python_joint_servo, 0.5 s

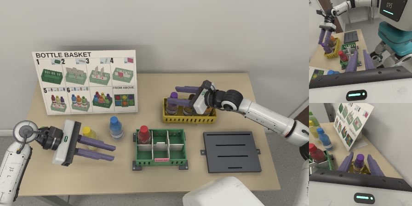R joints 90 41 -91 90 -91 34 2, 650 -51 958, 55 62 -56, 75 -66 0, 56. L joints 85 71 -70 93 -33 90 -71, 400 222 1045, -18 -84 -52, -98 21 0, 22. Torso joints 278. Base. Camera 112 141 1812, 51 -10 -85, -15 -99 3
right.servo_j([1.579, 0.707, -1.580, 1.572, -1.588, 0.589, 0.028])
right.gripper.move(0.056)
left.servo_j([1.480, 1.237, -1.213, 1.628, -0.581, 1.565, -1.246])
left.gripper.move(0.022)
torso.move(0.278)
base.move(0.000, 0.000, 0.000)

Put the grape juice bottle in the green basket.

right.servo_j([1.572, 0.700, -1.586, 1.567, -1.604, 0.579, 0.038])
right.gripper.move(0.016)
